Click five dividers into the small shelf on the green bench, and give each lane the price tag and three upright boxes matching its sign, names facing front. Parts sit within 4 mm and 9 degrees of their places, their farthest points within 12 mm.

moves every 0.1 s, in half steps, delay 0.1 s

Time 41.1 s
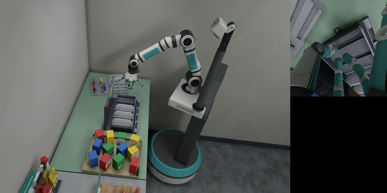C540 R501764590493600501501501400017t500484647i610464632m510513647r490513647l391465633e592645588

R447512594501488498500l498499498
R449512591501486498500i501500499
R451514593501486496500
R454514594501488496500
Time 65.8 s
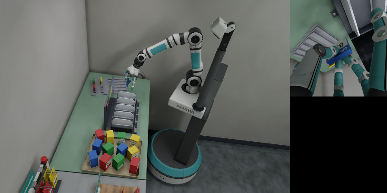C540 R502755596466594497406466492011t500486647i590471645m508511646r493511646l410471645e608640590

R594512436499510498500
R586522435500508500500
R565542436500506500500
R541562439498506499500
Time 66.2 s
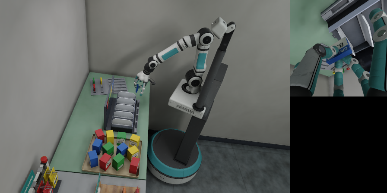C540 R521758582466594500406466498011t500486647i589471645m508511646r492510647l410471645e624638588

R521584450498506499500
R513592465498506501500
R509580481498506501500
R506558492
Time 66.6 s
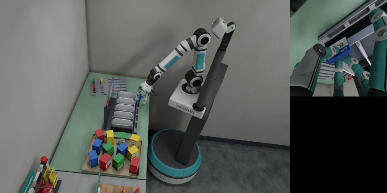C540 R527774571466594501406466502011t500486647i589471645m508511646r492510647l410471645e614639585

R504530499
R502508501500500500500t500508495m500496498
hold
hold
